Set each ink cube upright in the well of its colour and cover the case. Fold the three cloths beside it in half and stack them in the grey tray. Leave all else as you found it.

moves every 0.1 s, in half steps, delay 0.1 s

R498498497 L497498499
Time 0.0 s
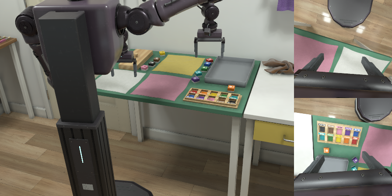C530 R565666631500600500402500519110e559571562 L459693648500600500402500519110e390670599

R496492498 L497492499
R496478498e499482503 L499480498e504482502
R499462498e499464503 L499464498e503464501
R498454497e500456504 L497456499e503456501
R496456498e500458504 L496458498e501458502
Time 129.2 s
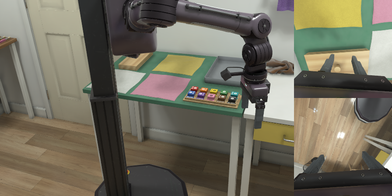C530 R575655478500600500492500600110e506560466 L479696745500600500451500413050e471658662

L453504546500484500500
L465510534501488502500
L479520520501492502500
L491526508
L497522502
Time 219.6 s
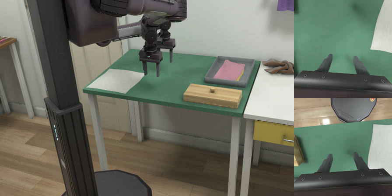C530 R490696654500600501408499539059e513595594 L509696697500600500408500539060e424639655

L491496501500500500500 B461544500
B459546500
B459547500
B460546500
B463543500
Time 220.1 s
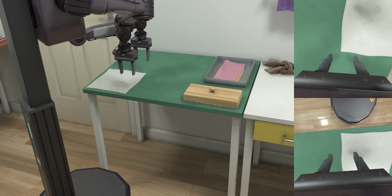C530 R456696662500600501408500539059e480595602 L475696705500600500408500539060e392638664

B468537500
B474530500
B480522500
B488514500
L504498495
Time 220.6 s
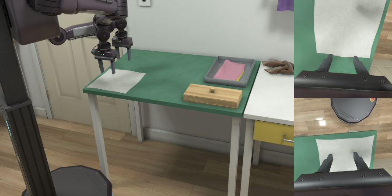C530 R434696668501600501408500539059e463595606 L453696711500600500408500539060e375638668

hold
hold
hold
hold
hold
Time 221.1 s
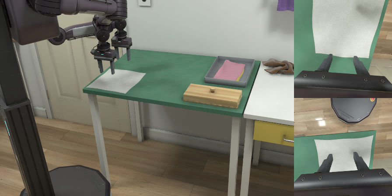C530 R434696668500600501408500539059e461595607 L453696711500600500408500539060e373638668

hold
hold
hold
hold
R499508498 L499506498
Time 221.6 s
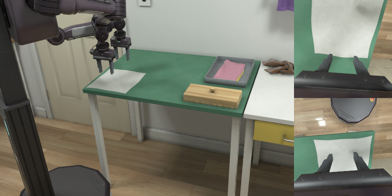C530 R434696668500600501408500539059e461595607 L452696711500600500408500539060e373638669

R499516498 L499516498
R497524499 L499526498
R497532499 L500530500
R499542498 L500538500
R500546500 L500546500
